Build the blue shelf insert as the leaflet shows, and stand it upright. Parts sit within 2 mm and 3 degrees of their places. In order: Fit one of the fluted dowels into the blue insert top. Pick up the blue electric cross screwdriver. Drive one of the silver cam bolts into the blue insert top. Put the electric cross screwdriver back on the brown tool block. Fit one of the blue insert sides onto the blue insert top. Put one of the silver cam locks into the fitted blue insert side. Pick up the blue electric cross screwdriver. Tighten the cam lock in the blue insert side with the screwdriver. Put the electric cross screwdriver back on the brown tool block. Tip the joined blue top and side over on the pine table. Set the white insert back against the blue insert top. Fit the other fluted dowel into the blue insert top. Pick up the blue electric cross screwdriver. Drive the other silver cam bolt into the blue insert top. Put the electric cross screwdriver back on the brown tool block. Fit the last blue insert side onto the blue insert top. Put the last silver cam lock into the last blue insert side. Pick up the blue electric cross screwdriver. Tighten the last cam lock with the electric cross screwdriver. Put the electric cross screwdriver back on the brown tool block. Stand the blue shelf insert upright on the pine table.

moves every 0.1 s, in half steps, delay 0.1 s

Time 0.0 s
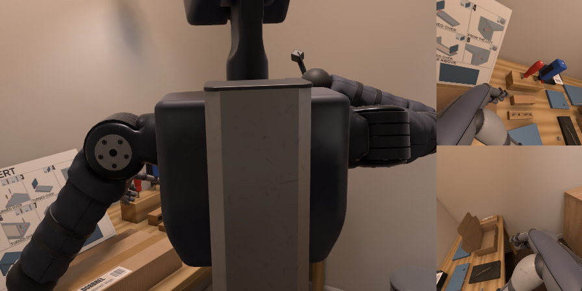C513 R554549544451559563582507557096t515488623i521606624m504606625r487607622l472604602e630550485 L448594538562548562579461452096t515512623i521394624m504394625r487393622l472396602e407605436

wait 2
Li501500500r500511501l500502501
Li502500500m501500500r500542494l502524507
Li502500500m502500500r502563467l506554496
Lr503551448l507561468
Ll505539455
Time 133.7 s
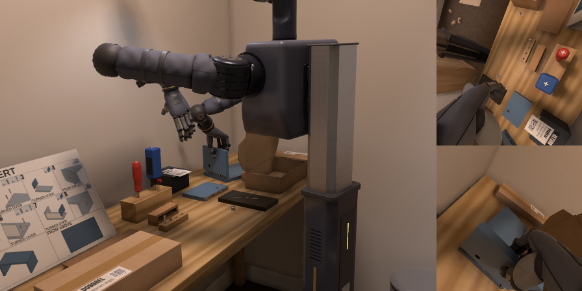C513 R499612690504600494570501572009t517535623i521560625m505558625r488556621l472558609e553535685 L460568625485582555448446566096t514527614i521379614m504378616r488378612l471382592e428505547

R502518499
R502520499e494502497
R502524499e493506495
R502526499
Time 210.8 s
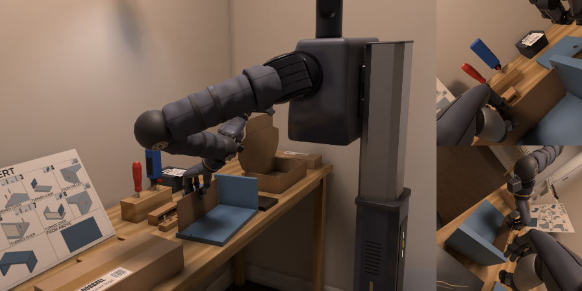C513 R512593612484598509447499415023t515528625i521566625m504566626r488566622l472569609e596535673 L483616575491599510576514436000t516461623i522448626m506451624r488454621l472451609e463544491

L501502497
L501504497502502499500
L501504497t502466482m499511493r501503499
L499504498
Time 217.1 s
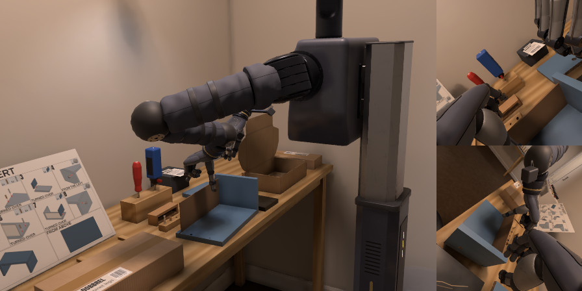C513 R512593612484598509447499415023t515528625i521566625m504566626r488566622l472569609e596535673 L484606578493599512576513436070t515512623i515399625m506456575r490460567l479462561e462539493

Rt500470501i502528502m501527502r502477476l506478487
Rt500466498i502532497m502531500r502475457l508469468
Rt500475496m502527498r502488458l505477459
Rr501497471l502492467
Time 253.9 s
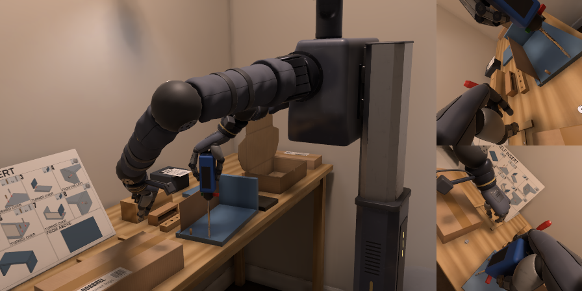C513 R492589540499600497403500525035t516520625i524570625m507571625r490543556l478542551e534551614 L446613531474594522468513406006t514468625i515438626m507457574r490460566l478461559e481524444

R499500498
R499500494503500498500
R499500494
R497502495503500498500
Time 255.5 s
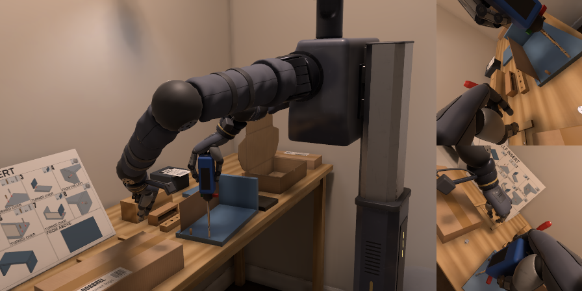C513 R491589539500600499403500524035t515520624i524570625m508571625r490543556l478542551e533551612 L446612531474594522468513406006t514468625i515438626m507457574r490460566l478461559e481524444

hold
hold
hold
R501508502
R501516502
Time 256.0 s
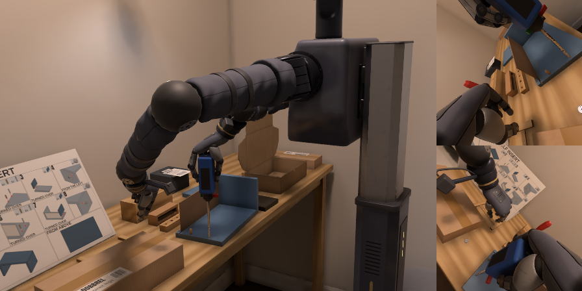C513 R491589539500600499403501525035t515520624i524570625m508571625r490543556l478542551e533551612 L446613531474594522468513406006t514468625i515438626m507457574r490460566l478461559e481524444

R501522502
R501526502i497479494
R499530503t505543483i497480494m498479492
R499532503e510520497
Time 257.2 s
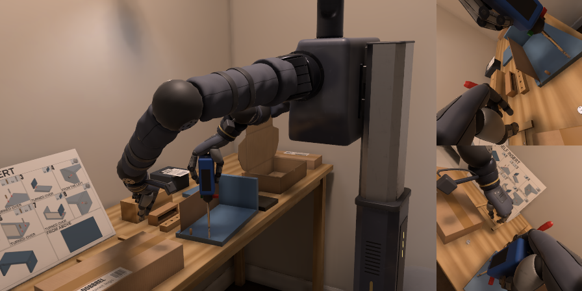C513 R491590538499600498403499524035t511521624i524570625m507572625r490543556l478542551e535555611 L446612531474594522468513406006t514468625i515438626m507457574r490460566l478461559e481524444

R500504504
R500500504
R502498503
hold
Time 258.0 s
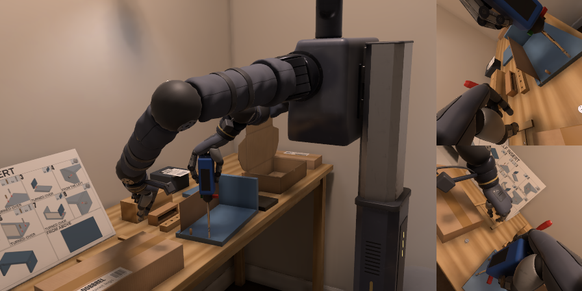C513 R491590539500600499403500525035t513521624i524571625m507572625r490543556l478542551e535555611 L446612531474594522468513406006t514468625i515438626m507457574r490460566l478461559e481524444

R503516501
R502522503
R502526503
R499528503
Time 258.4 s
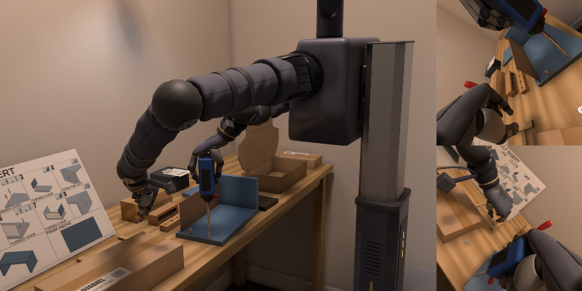C513 R491590538499600498403500524035t511521624i524570625m507572625r490544556l478542551e535555611 L446612531474594522468513406006t514468625i515438626m507457574r490460566l478461559e481524444

R500530504
hold
R501528506
R501520506
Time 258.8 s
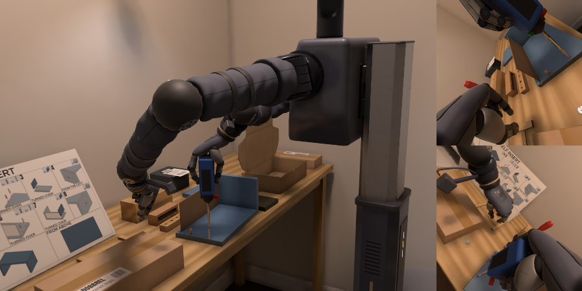C513 R491591538499600498403499524035t510521623i524570625m507572625r490544556l478542551e535555611 L446612531474594522468513406006t514468625i515438626m507457574r490460566l478461559e481524444

R501512506
R500504504
R502500503
hold
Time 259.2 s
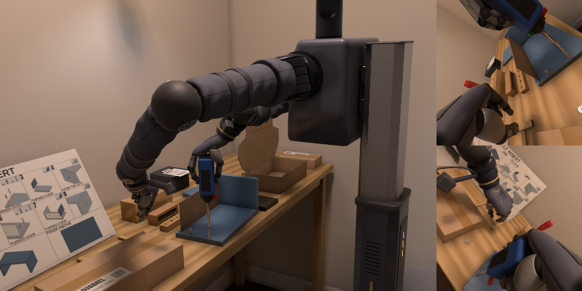C513 R491590539500600498403500524035t511521624i524570625m507572625r490543556l478542551e535555611 L446613531474594522468513406006t514468625i515438626m507457574r490460566l478461559e481524444

R503500501
hold
R501500502
R501502502
R501508502
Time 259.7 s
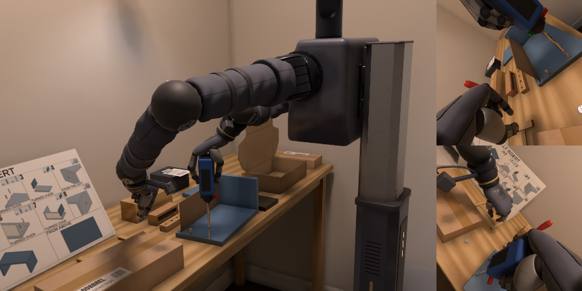C513 R491590539500600499403500525035t512521624i524570625m507572625r490543556l478542551e535555611 L446612531474594522468513406006t514468625i515438626m507457574r490460566l478461559e481524444

R501516502
R502522503
R502528503t506541484
Rt508541484
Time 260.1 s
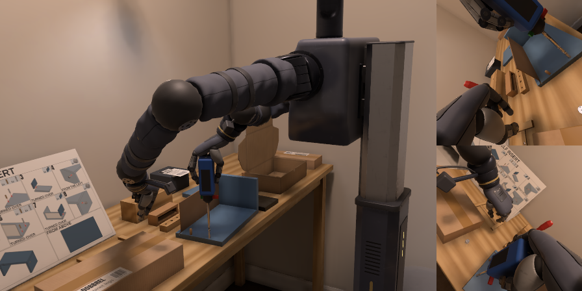C513 R491591538499600498403500524035t511521624i524570625m507572625r490543556l478542551e535556611 L446612531474594522468513406006t514468625i515438626m507457574r490460566l478461559e481524444

R500528504
hold
hold
R501520506
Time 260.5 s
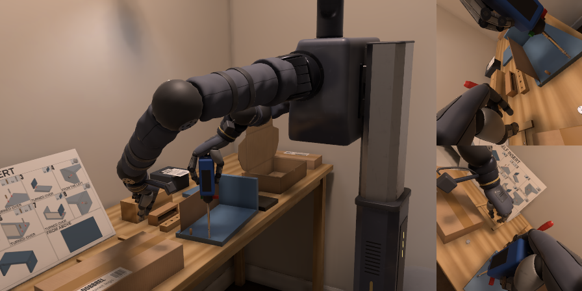C513 R491591538499600498403499524035t510521623i524570625m507573625r490544556l478542551e535556611 L446612531474594522468513406006t514468625i515438626m507457574r490460566l478461559e481524444

R500510504e496496498
R500504504
R502498503
hold
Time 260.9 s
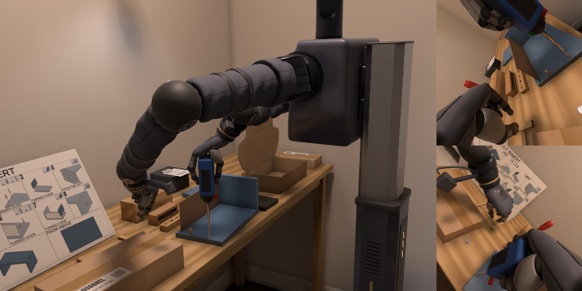C513 R491591538500600498403500524035t511521624i524570625m507573625r490543556l478542551e535555611 L446613531474594522468513406006t514468625i515438626m507457574r490460566l478461559e481524444

R503498501
hold
Rt505541484
R501494502
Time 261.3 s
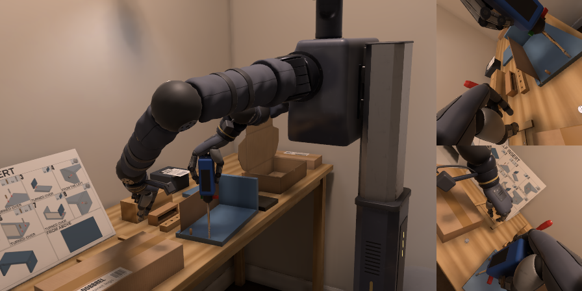C513 R491590539500600499403500525035t513521624i524571625m507572625r490543556l478542551e535555611 L446612531474594522468513406006t514468625i515438626m507457574r490460566l478461559e481524444

R499464505e489474502
R492430514e477436511
R477414536502504499500e471398533
R462418562501506497500e478374554
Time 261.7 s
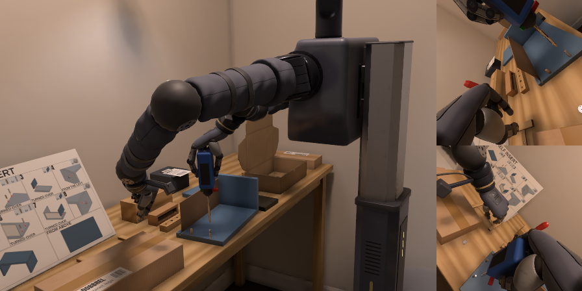C513 R491583540500600499403501525035t512521624i523571625m507572625r490543556l478542551e533549612 L446612531474594522468513406006t514468625i515438626m507457574r490460566l478461559e481524444

R451428579499508498500e494368566
R445440588499510498500e511398566
R442458594499512498500e520448558
R438474596500516500500e521482548
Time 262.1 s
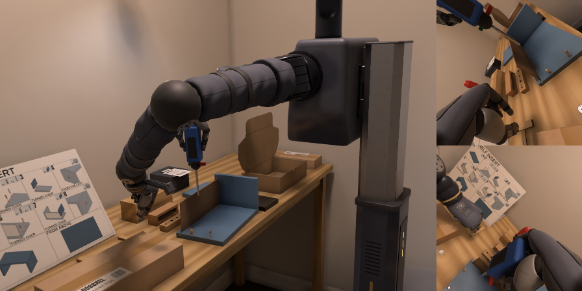C513 R481568556502600499405502531035t512521624i523571625m507572625r490543556l478542551e531524625 L446613531474594522468513406006t514468625i515438626m507457574r490460566l478461559e481524444

R436492597501518502500t504541484e519496537 Le498496501
R434504597501520502500e517504529
R434512597500522500500e512504521
R434512597501522502500e508504514
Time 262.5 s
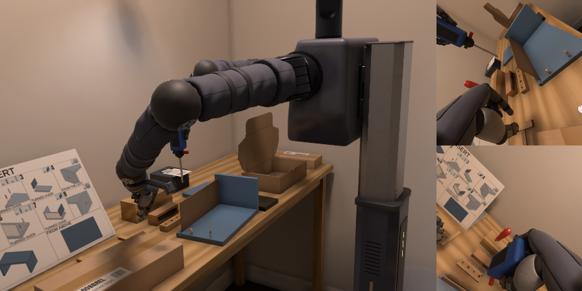C513 R467566577502600499410502543035t510521624i523570625m507572626r490543556l478542551e535522633 L446612531474594522468513406006t514468625i515438626m507457574r490460566l478461559e481523445

R434506597501522502500e504500507
R433502595503522501500
R434508594503520501500
R439520586503518501500
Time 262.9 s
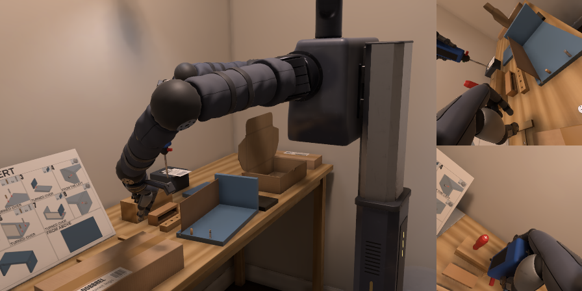C513 R452568598502600499418502557035t510521624i523570625m507572626r490543556l478542551e536522635 L446613531474594522468513406006t514468625i515438626m507457574r490460566l478461559e481524444

R458540559501512502500
R479554528501506502500
R494538506
R501512497
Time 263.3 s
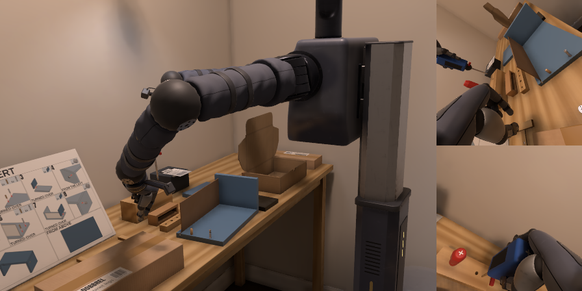C513 R443576612502600500424502565035t510521624i523570625m507572626r490543556l478542551e534526632 L446613531474594522468513406006t514468625i515438626m507457574r490460566l478461559e481524444

hold
hold
R501506502497500506500e507502512
R499514503494500510500e514508520
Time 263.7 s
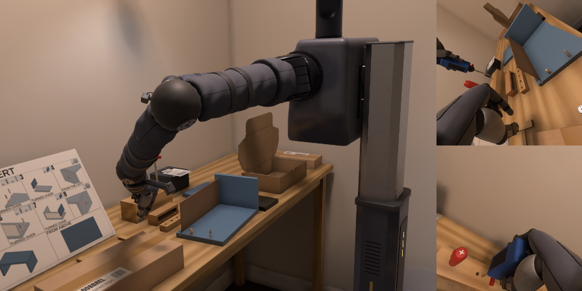C513 R443578611501600500424501565035t510521624i523570625m507572626r490543556l478542551e534527631 L446613531474594522468513406006t514468625i515438626m507457574r490460566l478461559e481524444

R501520502495500507500e510514513
R503522501496500505500e508512509
R502522499498500504500e505514504
R500526500e502516499
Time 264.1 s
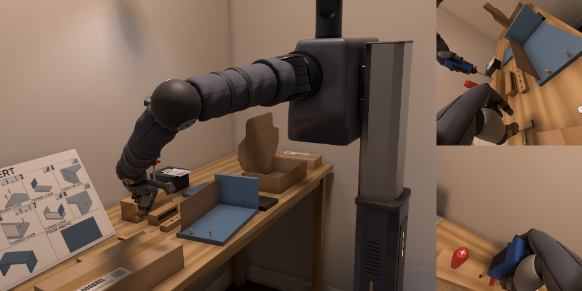C513 R443582612496600497424499565035t510521624i523570625m507572626r490543556l478542551e536530634 L446613532474594522468513406006t514468625i515438626m507457574r490460566l478461559e481524444

R500536500
R500544500
R502548499
R502546499
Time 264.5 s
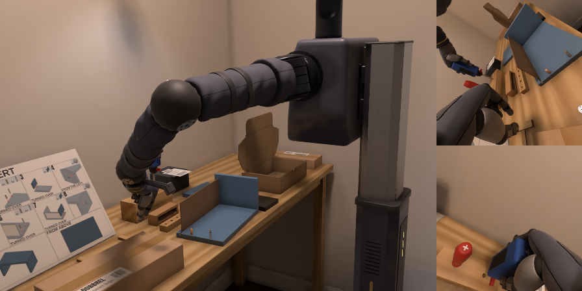C513 R442590612495600496424499565035t510521624i523570625m507572626r490543556l478542551e537534633 L446613531474594522468513406006t514468625i515438626m507457574r490460566l478461559e481524444

R502536499
R502524499
R503512501
R501502502
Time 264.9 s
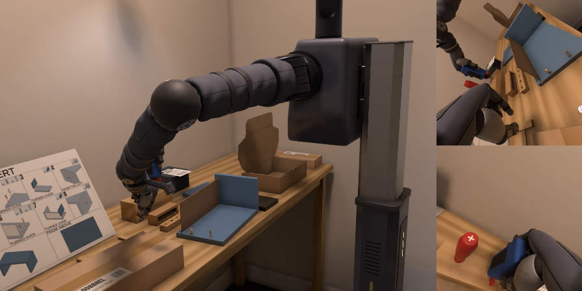C513 R442599611495600496424499565035t510521624i523570625m507572626r490543556l478542551e537539632 L446613531474594522468513406006t514468625i515438626m507457574r490460566l478461559e481524444

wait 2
R500500500t504532490i499485496m499483494
Rt501511498i500495499m500494498
Rt500499500i500501500m500501500
Rt500498500i499502500m500502500
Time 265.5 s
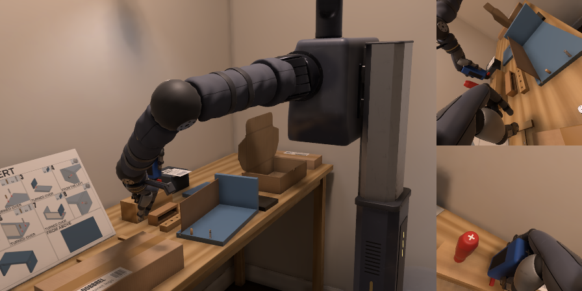C513 R442599611495600496424498565036t510520624i524570625m507573626r490543556l478542551e537539631 L446613531474594522468513406006t514468625i515438626m507457574r490460566l478461559e481524444

Rt500497500i499503500m500503500
Rt500497500i500504500m500504500
Rt503489500i500512500m500511500r500498503l501498503
Rt504488500i500513500m500512500r500499503l500499503
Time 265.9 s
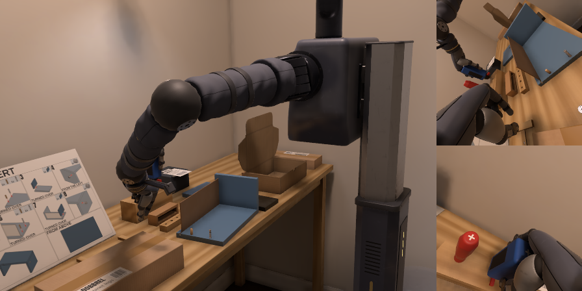C513 R442599611495600496424498565043t509517624i523574625m507576626r490543556l478542551e537539631 L446613531474594522468513406006t514468625i515438626m507457574r490460566l478461559e481524444

Rt504491501i500510500m500508500r500498506l500499504
Rr500499503
Rt502500500l501498504
Rr500500502
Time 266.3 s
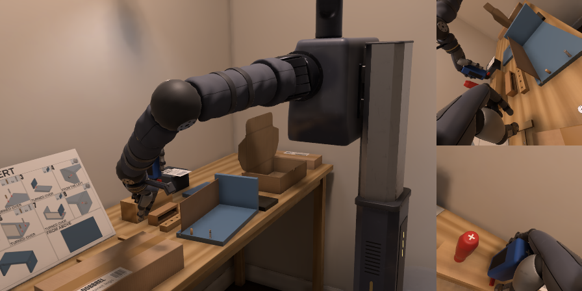C513 R442599611495600496424498565066t514505624i523587625m507587626r490541561l478541555e537539631 L446613531474594522468513406006t514468625i515438626m507457574r490460566l478461559e481524444

Rl501499503
Rr500500502
Rr500500502
Rr500500502l500500501
hold
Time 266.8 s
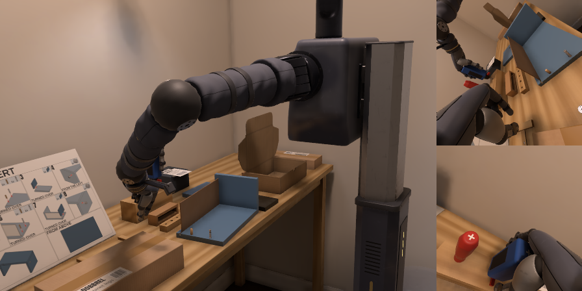C513 R442599611495600496424498565066t515506624i523587625m507587626r490541565l479539559e537539631 L446613531474594522468513406006t514468625i515438626m507457574r490460566l478461559e481524444

Rr500499501 L500498500
R502490499e498486501 L500490500e500492500
R502476499e498470501 L500476500e500476500
R501462502e500460500 L500462500e500462500
R501452502e500454500 L503450501e502454499
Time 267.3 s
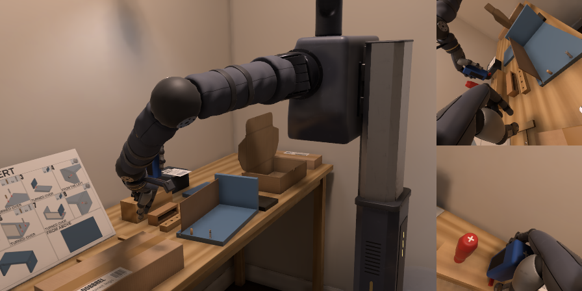C513 R442597611495600496424498565066t515506624i523587625m507587626r490540566l478539560e537536632 L446610531474594522468513406006t514468625i515438626m507457574r490460566l478461559e481521444

R501442502e499450503 L503442501e502450496
R502448499e499454503 L500450500e502456496
R502460499e500460500 L499460498e500462500
R500462500e499460498 L500462500e498460501
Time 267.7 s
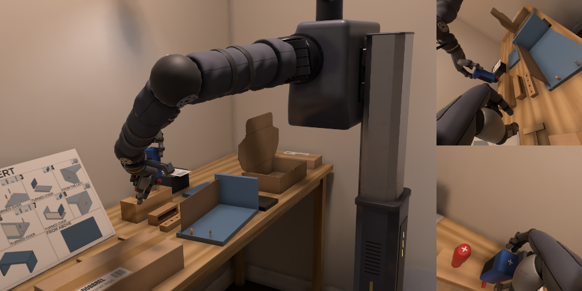C513 R443586612495600496424498565066t515506624i523587625m507587626r490540566l478539560e537526632 L446599531474594522468513406006t514468625i515438626m507457574r490460566l478461559e482511444

R498460501e499458498 L500460500e498458501
R500458500e499460498 L500458500e498458501
R502464499e499462498 L500464500e498460504
R502478499e501472497 L500478500e496470505
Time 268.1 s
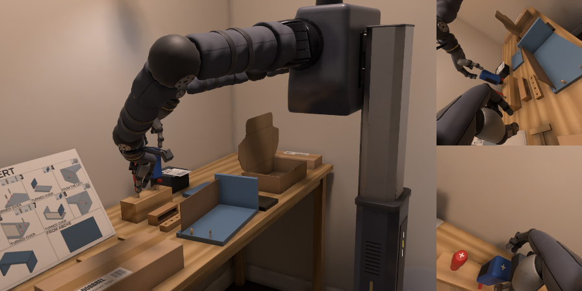C513 R442577612495600496424499565066t515506624i523587625m507587626r490540566l478539560e537517632 L446590531474594522468513406006t514468625i515438626m507457574r490460566l478461559e482502444

hold
hold
hold
hold
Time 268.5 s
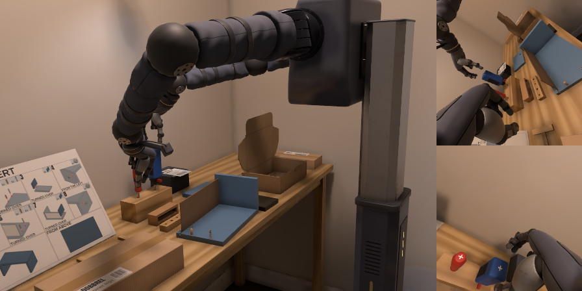C513 R443574611495600496424498565066t515506624i523587625m507587626r490540566l478539560e537514631 L446588531474594522468513406006t514468625i515438626m507457574r490460566l478461559e481499445

hold
R501498502 L503498501
R503500505 L502500503 B500500501
R505500504 L502500503 B501500503
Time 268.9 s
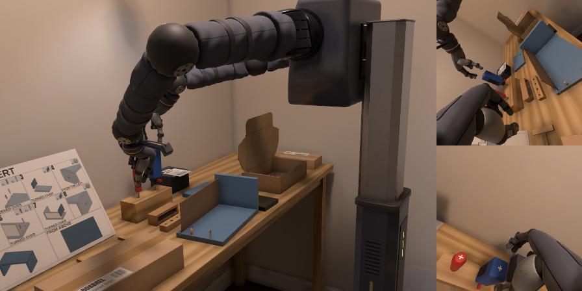C513 R443574611495600496424498565066t515506624i523587625m507587626r490540566l478539560e537514632 L446587531474594522468513406006t514468625i515438626m507457574r490460566l478461559e481499444

R505500501500502500500 L502500503500502500500 B502500506
R505500501 L502498503 B502500508
R507500505 L503500505500502500500 B502500509
R511498510500502500500 L505500509500502500500 B502500510
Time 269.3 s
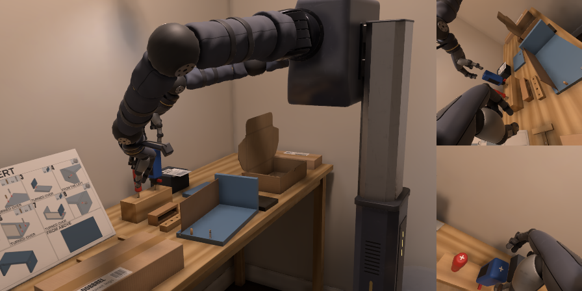C513 R442574611495600496423498564066t515506624i523587625m507587626r490540566l478539560e536514632 L446588530474594521469513406006t514468625i515438626m507457574r490460566l478461559e482499444

R515498514500504500500 L505498513500504500500 B503500512
R517500518500504500500 L506498518500504500500 B503500514
R518500519500504500500 L504500519500504500500 B504500516
R519500521500506500500 L505500520500506500500 B504500517
